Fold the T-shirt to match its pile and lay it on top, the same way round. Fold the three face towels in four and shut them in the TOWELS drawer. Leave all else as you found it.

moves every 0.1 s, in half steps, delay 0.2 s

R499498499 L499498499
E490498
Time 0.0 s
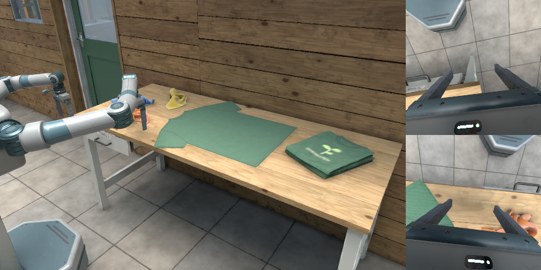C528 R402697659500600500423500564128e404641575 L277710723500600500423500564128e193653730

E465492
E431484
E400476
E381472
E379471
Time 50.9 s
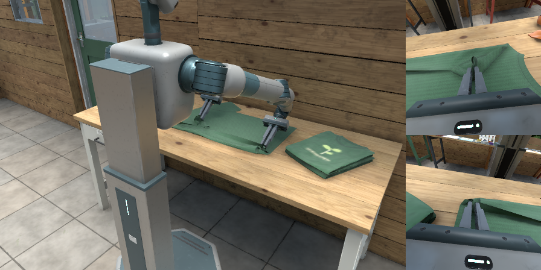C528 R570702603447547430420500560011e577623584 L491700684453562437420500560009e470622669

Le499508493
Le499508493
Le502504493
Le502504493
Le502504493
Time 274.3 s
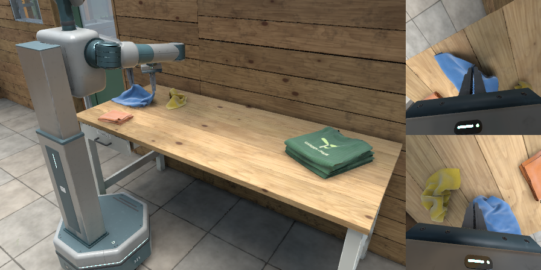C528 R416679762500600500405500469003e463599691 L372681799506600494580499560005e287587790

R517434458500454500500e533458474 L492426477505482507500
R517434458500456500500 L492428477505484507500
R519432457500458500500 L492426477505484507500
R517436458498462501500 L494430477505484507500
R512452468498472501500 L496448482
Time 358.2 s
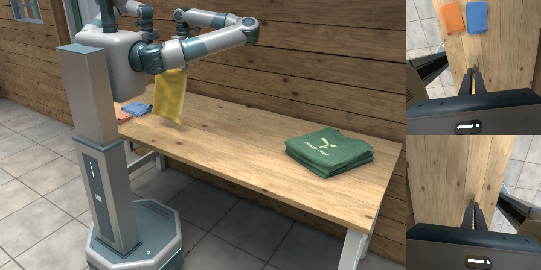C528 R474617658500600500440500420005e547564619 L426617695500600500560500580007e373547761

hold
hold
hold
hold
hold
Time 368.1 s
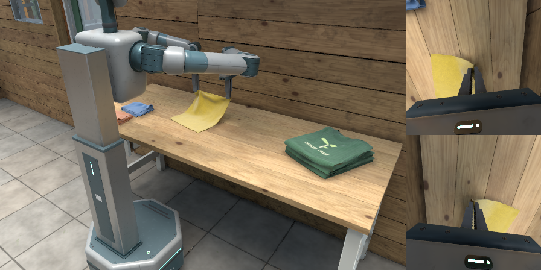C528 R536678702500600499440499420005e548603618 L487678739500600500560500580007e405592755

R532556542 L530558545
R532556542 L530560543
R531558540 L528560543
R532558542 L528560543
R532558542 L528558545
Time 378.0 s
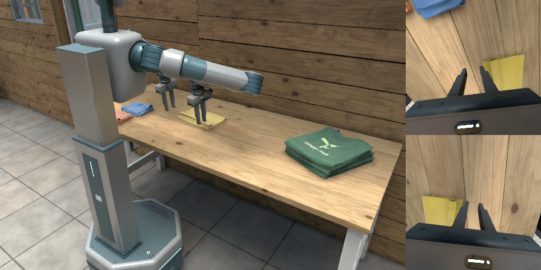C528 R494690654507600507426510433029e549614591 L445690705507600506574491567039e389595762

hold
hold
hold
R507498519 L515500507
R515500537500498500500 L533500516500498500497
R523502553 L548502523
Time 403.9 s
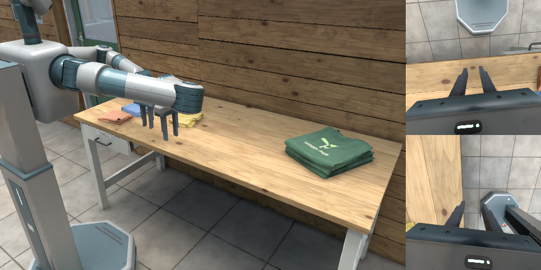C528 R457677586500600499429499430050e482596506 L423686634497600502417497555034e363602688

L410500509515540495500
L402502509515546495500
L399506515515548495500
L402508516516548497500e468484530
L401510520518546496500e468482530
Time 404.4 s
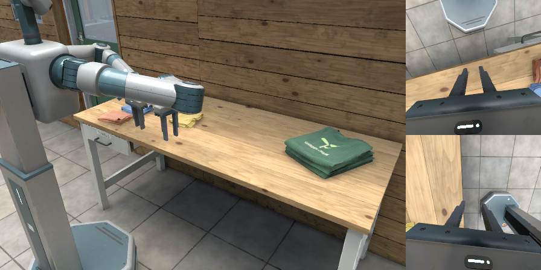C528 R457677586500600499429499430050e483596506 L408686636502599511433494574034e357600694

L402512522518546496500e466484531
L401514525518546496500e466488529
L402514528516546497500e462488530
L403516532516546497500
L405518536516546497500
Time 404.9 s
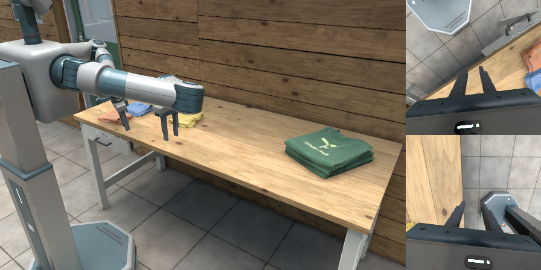C528 R457677586500600499429499430050e482596506 L389689640511597520459486590034e350597700

L408520539520546497500
L408522541523544500500
L411528542527540503500e486508509
L410534547529540504500e477532508
L411540549532540506500e458564513
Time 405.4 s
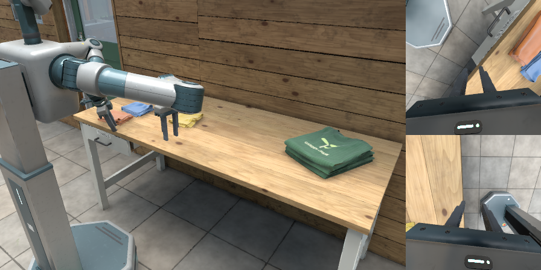C528 R457677586500600499429499430050e482596506 L371694648520594529488473596034e343598705

L410546551532538506500e426594520
L409552554532538506500e398608523
L407558554531538504500e373612524
L407564556531538504500e352608521
L409568556531538504500e338596517
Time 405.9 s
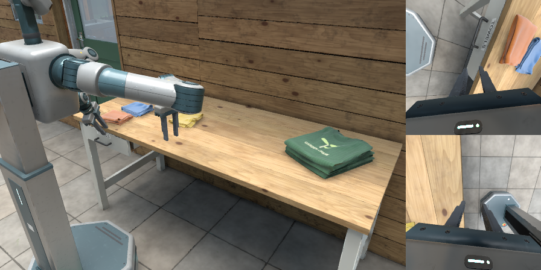C528 R457677586500600499429499430050e482596506 L354703658526587541515454588034e328615709

L410570557531538504500e330580511
L413572559531538504500e325564505
R497498499 L414574562531536504500e323548499
L419570559529534504500e332534494
L439552543520526503500e377518493
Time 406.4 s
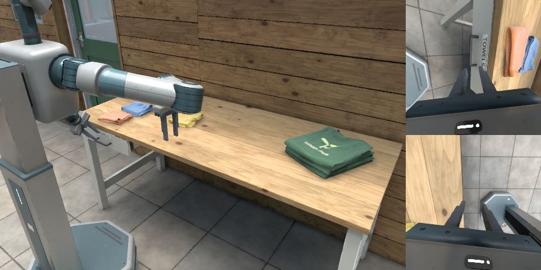C528 R457677586500600499429499430050e482596506 L337717670536579551537438570034e295631711

Le428506496
hold
hold
hold
hold
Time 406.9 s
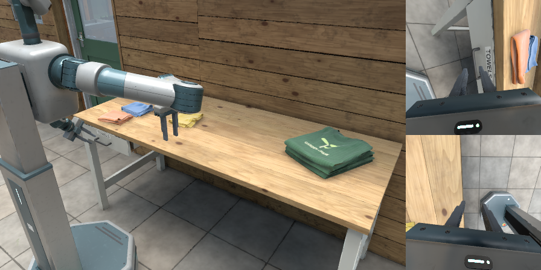C528 R457677586500600499429499430050e482596506 L330724675540575553545433559034e280633710

L505510509e486504496
L512522517500500500497e474508492
L519532523e464514487
L521534524e463516486
L522534526501500497500e463518486
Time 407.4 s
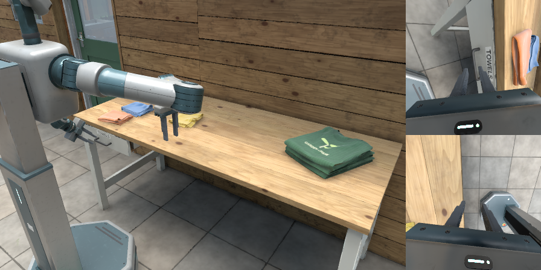C528 R457677586500600499429499430050e482596506 L332727677540575553545433559031e276634709

L521536524501500497497e465518485
L521536524e466520482
L520536527e468520482
L520536527e468522482
L518534526e471520483
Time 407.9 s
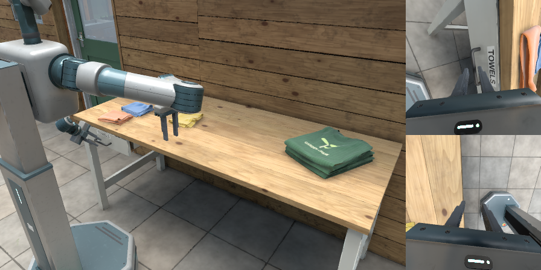C528 R457677586500600499429499430050e482596506 L336734683540574554545433559028e270639706

L513524519e479514488
hold
hold
hold
hold
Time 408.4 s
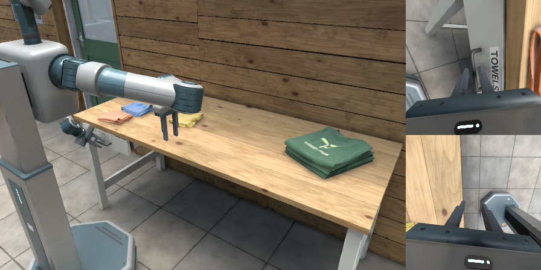C528 R457677586500600499429499430050e482596506 L339739686541574554545433559028e266641703

L497500497500500500471
Le487504494
L497500497500502500500
hold
hold
hold
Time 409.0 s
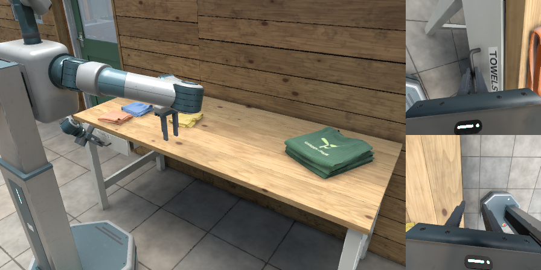C528 R457677586500600499429499430050e482596506 L339739686541574554544433559011e264642702

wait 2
L496504495
L493504492499502503500
L492506488
L488504483497502503500
L484504480
L484504478
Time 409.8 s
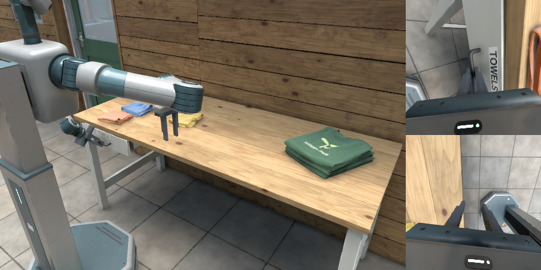C528 R457677586500600499429499430050e482596506 L339739686541574554544433559011e264642702

L481504475497502503500
L477504472
L473502467
L470502462
L466502457
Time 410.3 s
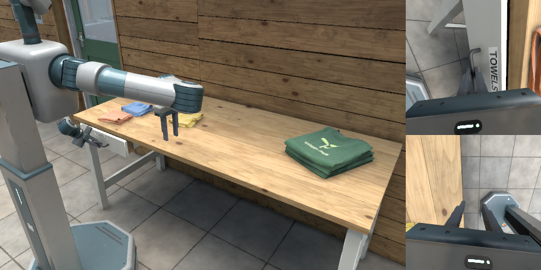C528 R457677586500600499429499430050e482596506 L336739682541575553545433560011e262643701

L462502454
L462502452
L461500450
L462500452
L461500450
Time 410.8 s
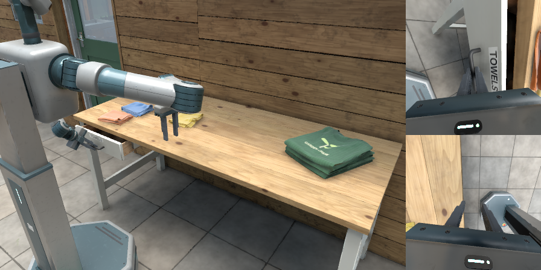C528 R457677586500600499429499430050e482596506 L330739674541575552545434560011e258647697

L462500452
L462500452
L462498452
L462498454
L466498457
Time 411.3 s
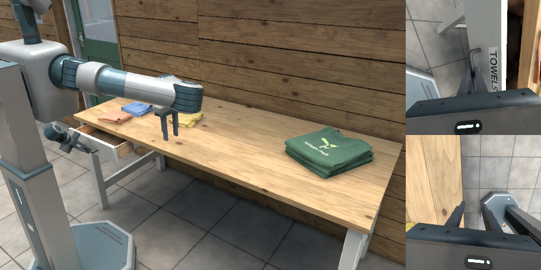C528 R457677586500600499429499430050e482596506 L323739665541575552545434560011e254650692

L467498461500500500500
L470498464
L474498469
L478496474
L482496479
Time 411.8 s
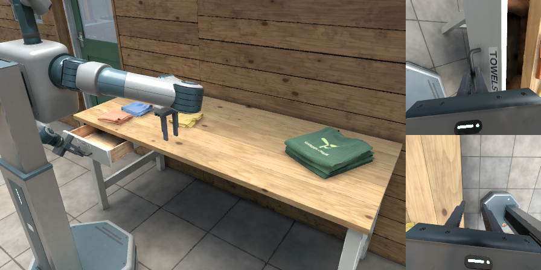C528 R457677586500600499429499430050e482596506 L317739657541575552545434560011e251654688

L486496484
hold
hold
hold
hold
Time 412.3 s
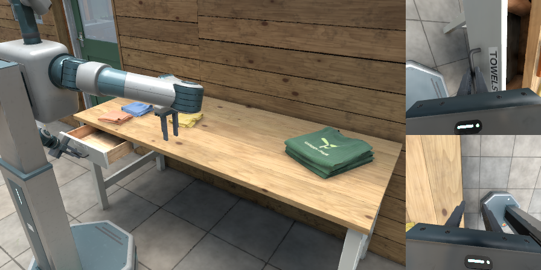C528 R457677586500600499429499430050e482596506 L314739654541575552545434560011e249655687

L495496498
L491496493
L490496489
L487496488
L486496486
L486496486
L486496486
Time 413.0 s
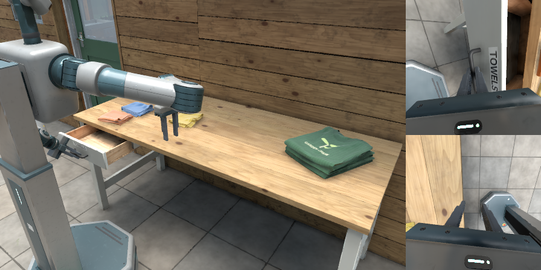C528 R457677586500600499429499430050e482596506 L313739653541575552545434560011e249655686

L487496488
L487496488
L487496488
L486496486
L486496486
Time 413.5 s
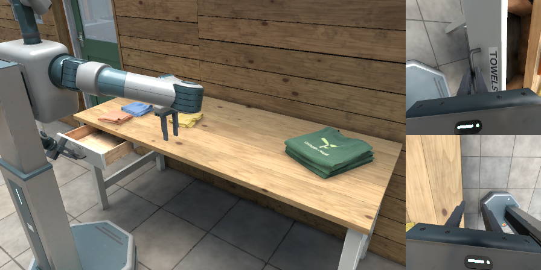C528 R457677586500600499429499430050e482596506 L311739650541575552545434560011e248656684

L486496486
L486496486
L486496486
L486496486
L486496486
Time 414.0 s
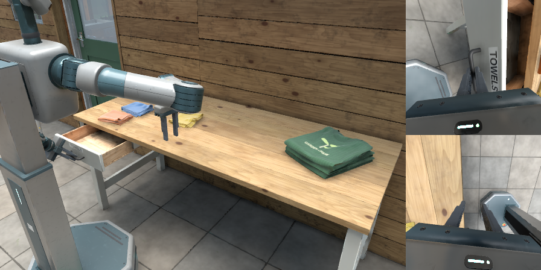C528 R457677586500600499429499430050e482596506 L309739648541575552545434560011e247657682

L486496486
L486496486
L486496486
L486496486
L486496486
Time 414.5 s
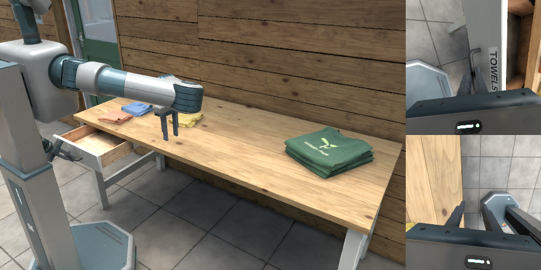C528 R457677586500600499429499430050e482596506 L308739645541575552545434560011e245658681

L486498486
L486498486
L486498486
L486498486
L486498486
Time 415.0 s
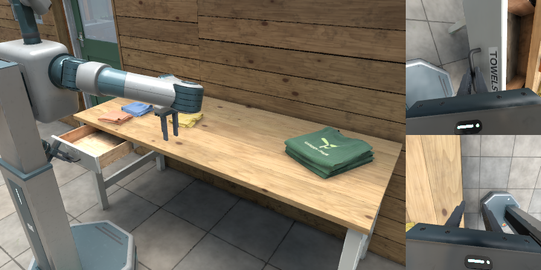C528 R457677586500600499429499430050e482596506 L306739643541575552545434560011e244659679

L486498486
L486498486
L486498486
L486498486
L486498486
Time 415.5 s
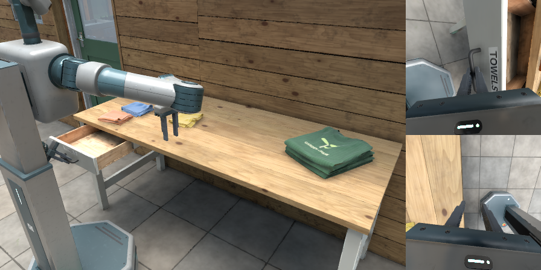C528 R457677586500600499429499430050e482596506 L304739640541575552545434560011e243660677

L486498486
L486498486
L486498486
L486498486
L487498488
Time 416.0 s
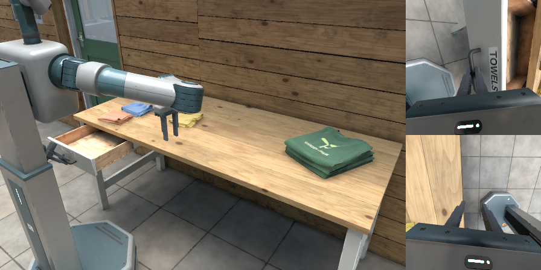C528 R457677586500600499429499430050e482596506 L302739638541575552545434560011e242661675

L487498488
L486498486
L486498486
L486498486
L486498486
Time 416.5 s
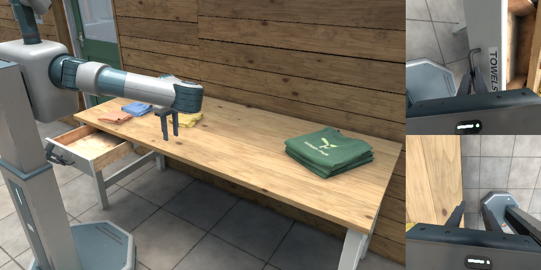C528 R457677586500600499429499430050e482596506 L300739635541575552545434560011e241662674

L486498486
L486498486
L486498486
L486498486
L486498486
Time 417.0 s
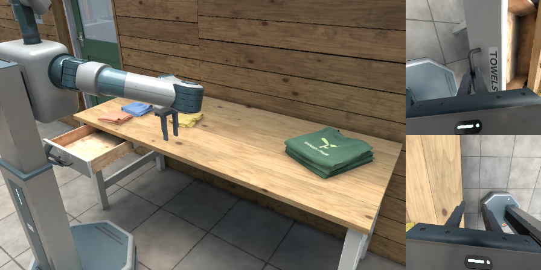C528 R457677586500600499429499430050e482596506 L298739633541575552545434560011e240662672

L486498486
L486498486
L486498486
L486498486
L486498486
